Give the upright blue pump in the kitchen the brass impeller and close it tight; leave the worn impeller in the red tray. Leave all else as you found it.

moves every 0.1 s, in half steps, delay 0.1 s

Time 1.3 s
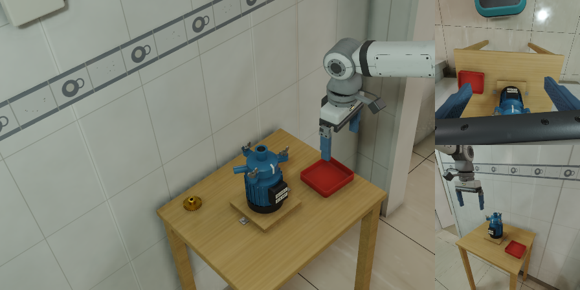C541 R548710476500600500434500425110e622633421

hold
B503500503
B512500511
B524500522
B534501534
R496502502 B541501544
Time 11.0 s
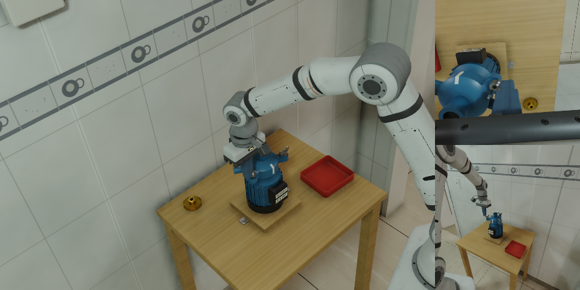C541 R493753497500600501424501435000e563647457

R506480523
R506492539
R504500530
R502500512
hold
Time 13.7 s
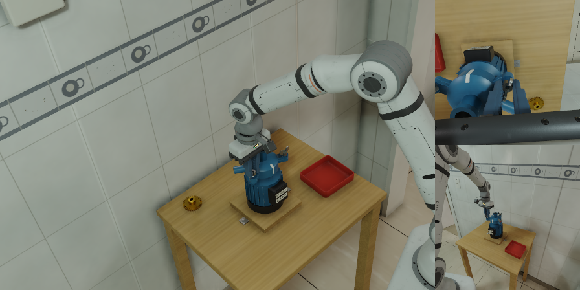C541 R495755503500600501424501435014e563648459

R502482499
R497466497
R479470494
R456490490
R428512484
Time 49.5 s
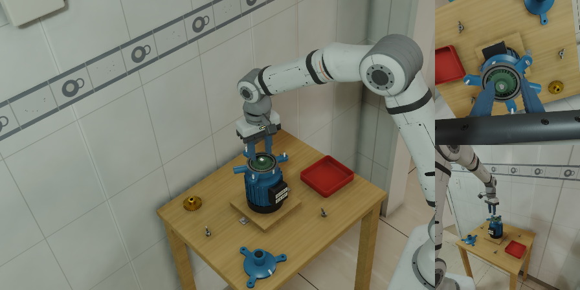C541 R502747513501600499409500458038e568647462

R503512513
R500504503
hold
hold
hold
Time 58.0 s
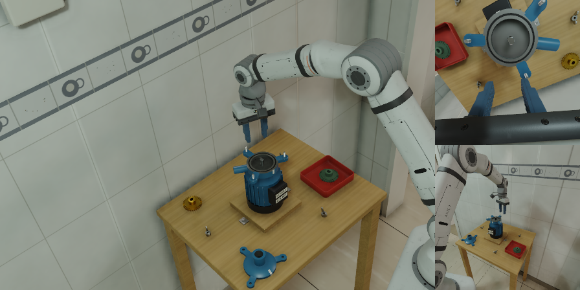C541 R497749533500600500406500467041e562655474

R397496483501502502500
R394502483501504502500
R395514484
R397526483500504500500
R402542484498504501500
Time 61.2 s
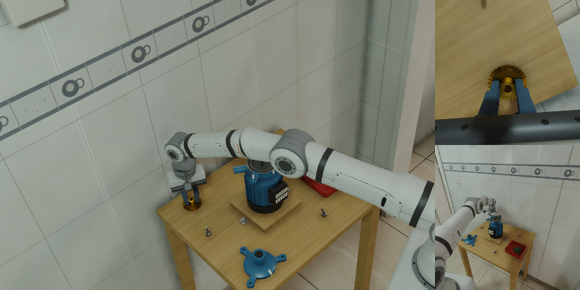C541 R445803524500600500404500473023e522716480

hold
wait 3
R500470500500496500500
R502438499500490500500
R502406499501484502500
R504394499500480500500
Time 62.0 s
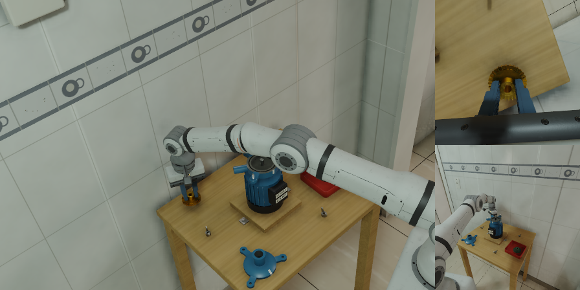C541 R445795524500600500405500469023e523713480

R510390500500476500500
R519392498500476500500
R536394494500474500500
R551402493499472498500
R568414492500472500500
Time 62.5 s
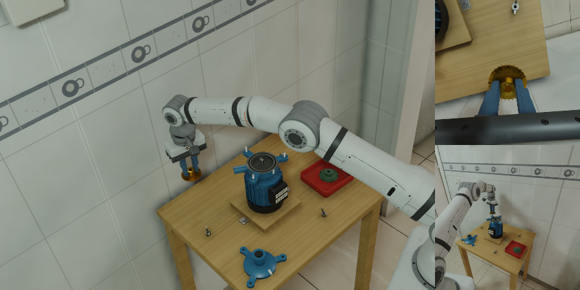C541 R450767524500600500414500448023e528693478

R581426492500472500500
R591440488500474500500
R598452488499476498500
R602462487499476498500
R604464488499476498500
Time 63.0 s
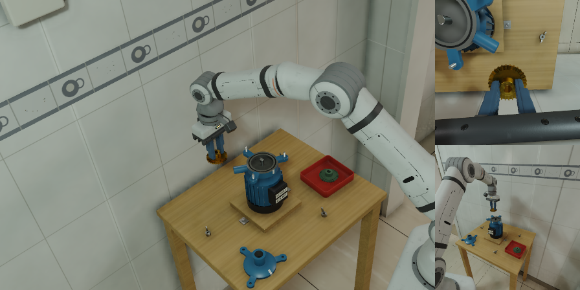C541 R473751521500600500429500429023e545666472

R605470487502476499500
R604478488502474499500
R592494487499474498500
R575510491499478498500
R543526496499484498500
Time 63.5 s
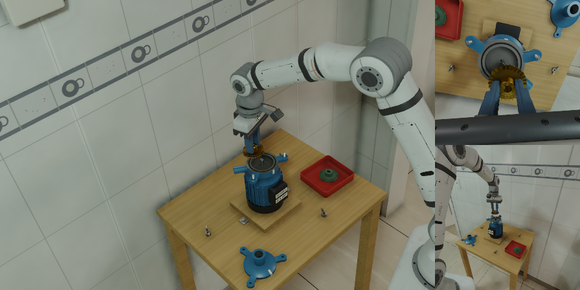C541 R499746518500600500447500415023e564649465

R517530499500492500500
R501522502
hold
hold
hold
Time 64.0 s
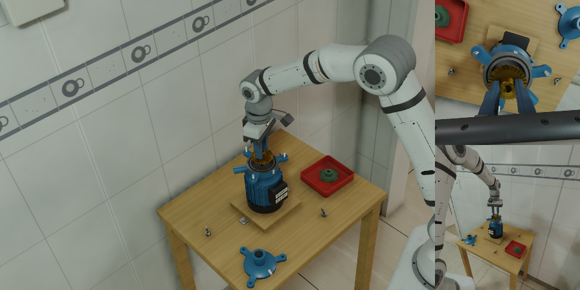C541 R502751518500600500452500412023e566648465

R499506498
R499514498502504499500
R500516500
R500514500
R500514500
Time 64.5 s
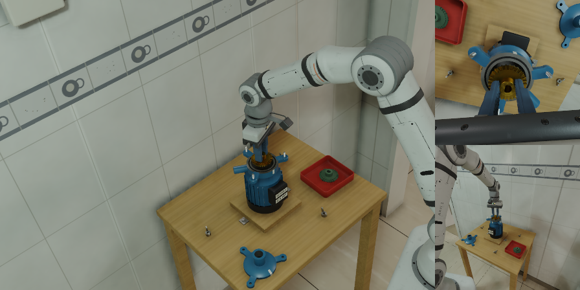C541 R502754518500600501450501413023e565649466

R500516500
R500514500
hold
hold
R500518500
R500528500
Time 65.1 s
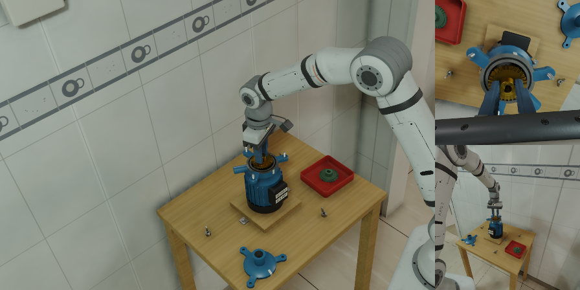C541 R502755518500600501450501413023e565650466

R500534500
R500534500
R500534500
R500536500
R500534500
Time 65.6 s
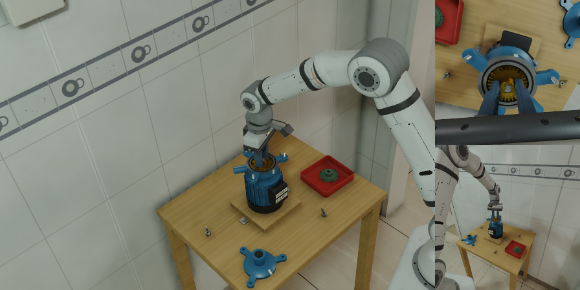C541 R502760518499600500450500413023e563651468

R500530500
R500514500
R500496500
R500490500
hold
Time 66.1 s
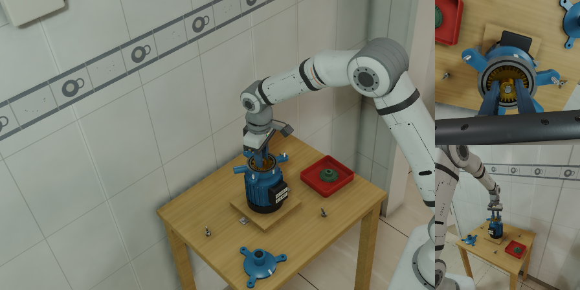C541 R502760518500600500450500413023e563651467

hold
R500492500500500500513
hold
hold
hold
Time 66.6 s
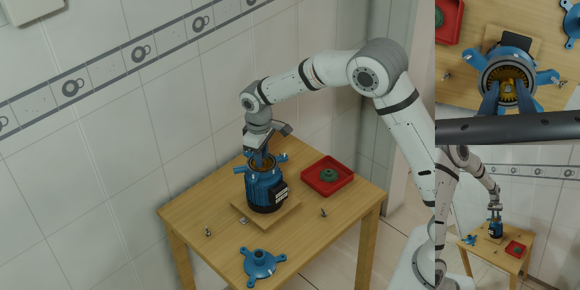C541 R502759518500600500450500413029e563651467

R502498499
R502478499
R500458497
R500458484
R496472467
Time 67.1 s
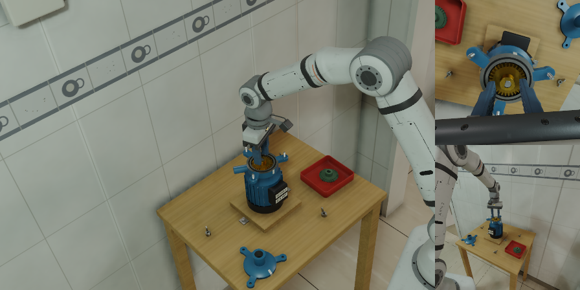C541 R502754518500600500450500413036e565649466

R491484435500502500500
R487490408500504500519
R487494392
R486498390498504501500
R486504390498504501500
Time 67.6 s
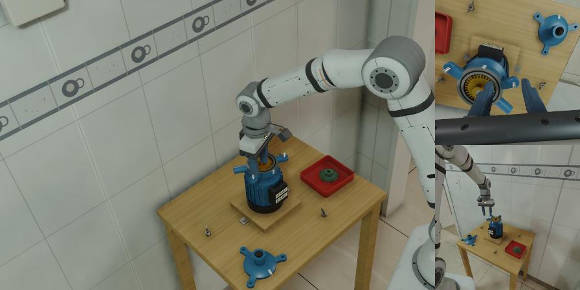C541 R500749499500600501448501414046e568644456

R486512390500504500500
R487528395500504500500
R488546405497504500500
R489570422497504500500
R491588441498504501500
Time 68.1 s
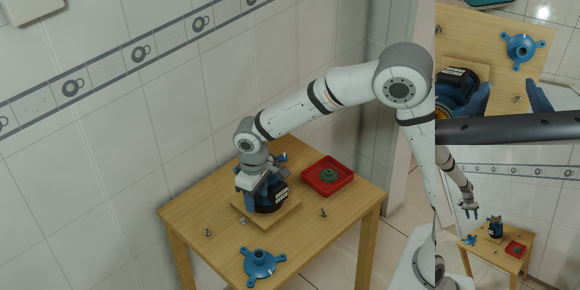C541 R497755472500600501445501416055e568642445

R494600461500504500500
R497602480500504500500
R498590491
R500568497498502501500
R501534502
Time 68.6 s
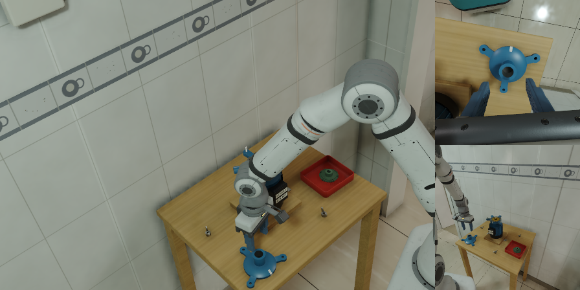C541 R495780462501600501442501418055e554650446

R501510502
hold
hold
R500500500
hold
R500514500
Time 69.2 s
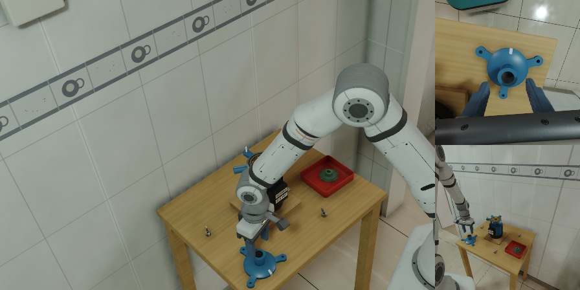C541 R496784462500600500442500419055e551652447

R500540500
R500556500
R500558500
R500542500
R500520500
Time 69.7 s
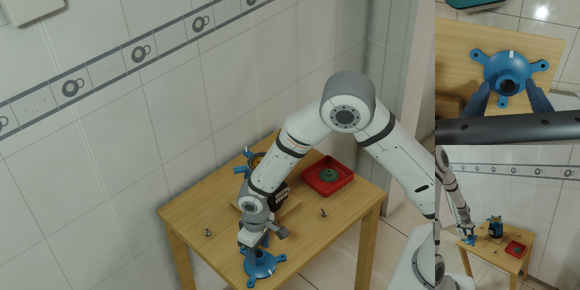C541 R496794462500600500442500419055e545657449

hold
hold
R500500500500500500460
R500500500500500500460
R500500500500500500460
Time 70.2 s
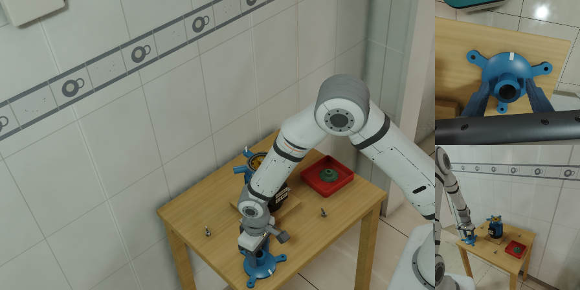C541 R496797462500600500442500419055e543658449

R500498500500500500460
R500500500500500500460
hold
hold
hold
R500466500
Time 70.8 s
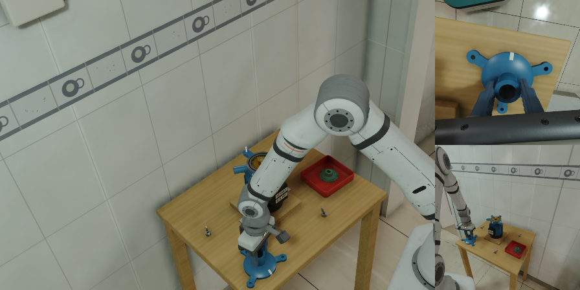C541 R495797462500600500442500419036e543658449

R500432500
R500400500
R503382500
R500376503
R501378507
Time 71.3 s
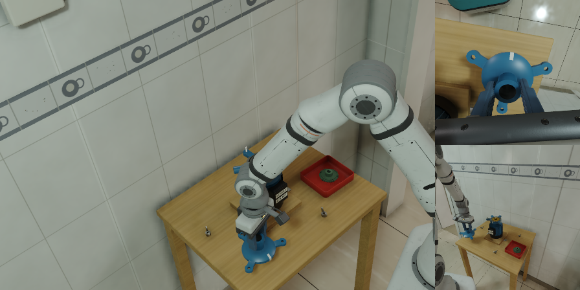C541 R496776462500600500442500419036e554649446

R503384520
R506388536
R508398558
R509412575
R512434591
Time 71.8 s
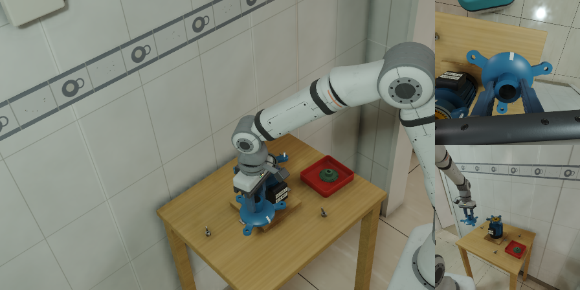C541 R497748472500600500442500419036e571641444

R513450600
R512466598
R511474594
R512482598
R514486607
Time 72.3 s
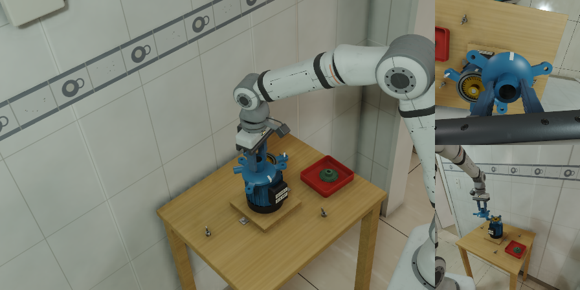C541 R500738497500600500442500419036e573641451

R515500601
R512514585
R507528551
R503532520
R501520502
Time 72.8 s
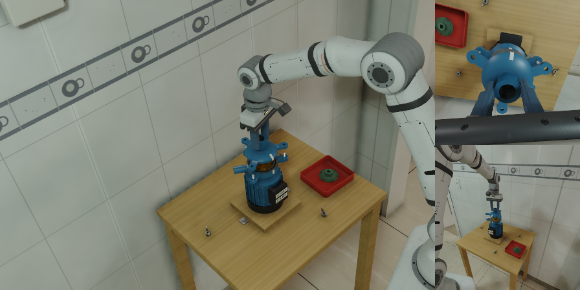C541 R502742518500600499442500419036e569646462

hold
hold
hold
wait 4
R502504499
R502514499
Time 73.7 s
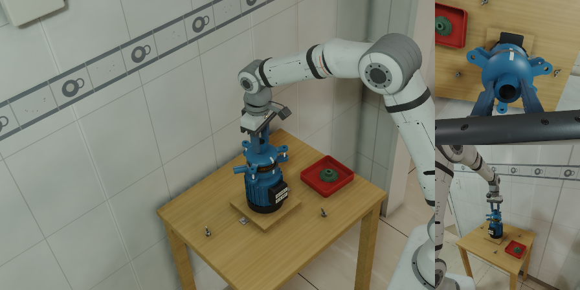C541 R502744518500600500442500419036e568647463

R500520500
R500520500
R502520499
R502518499
R500508500
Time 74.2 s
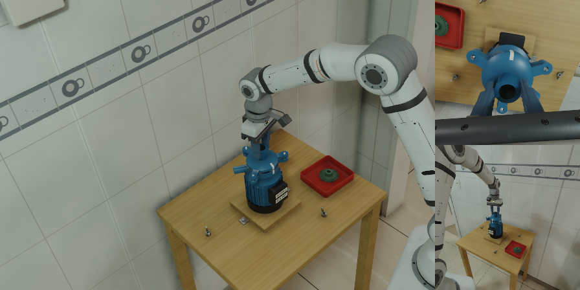C541 R502750518500600500442500419036e567648465

R500500500
hold
hold
R500504500500500500516
hold
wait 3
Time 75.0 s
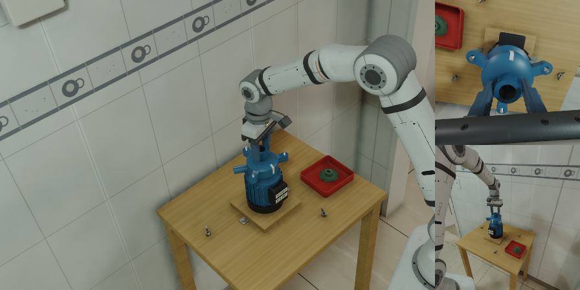C541 R502751518500600500442500419046e566648465

hold
R500486500
R500464500
R497446497500502500500
R492440493500506500500
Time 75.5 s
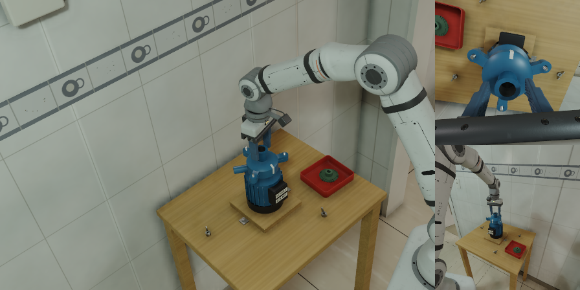C541 R502748518500600500442500419052e567648464

R477456488500508500500
R458482477500510500500
R440518466500512500480
R426548459500512500500
R422568457500510500500
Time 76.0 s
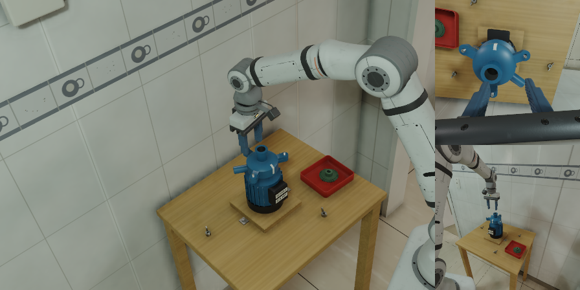C541 R494741513500600500436500423052e565648462

R422576457500510500500
R426580459500510500500
R427580461501508502500
R430582461501508502500
R433586461498510501500
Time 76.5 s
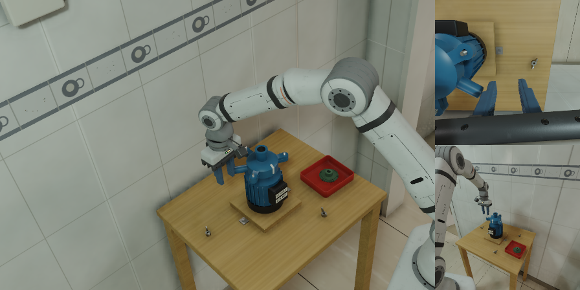C541 R476759503501600500429501429032e548659463

R440592466498510501500
R446598471501510502500
R460594479501510502500
R476584486498508501500
R489560496
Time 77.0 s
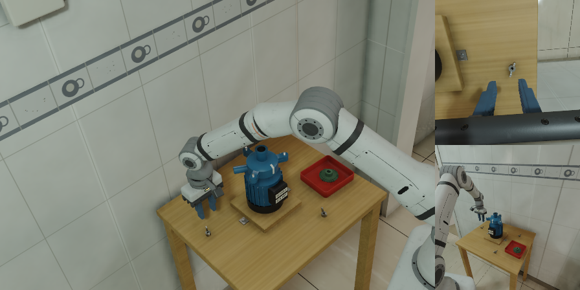C541 R459785493501600501423501436032e532676463

R499528498501502502500
hold
hold
hold
hold
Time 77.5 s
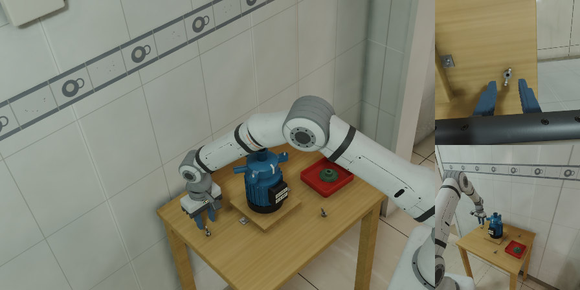C541 R458793493500600501421500438032e529680463

hold
hold
R498500501
hold
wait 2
R502524499
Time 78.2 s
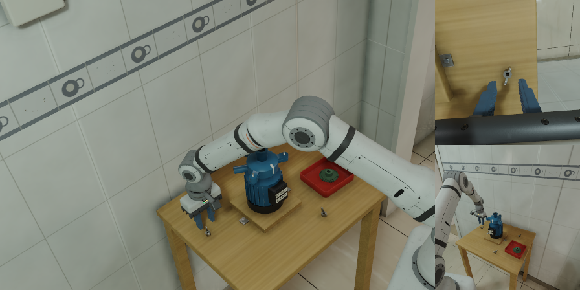C541 R458793493500600501421500438032e529680464

R502550499
R502560499499498498500
R500550500
R501528502
hold
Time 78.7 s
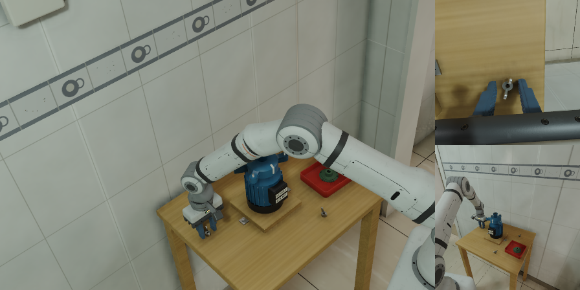C541 R458805493501600500422501437032e526686465

R500498500
R500498500500500500468
R500500500
hold
hold
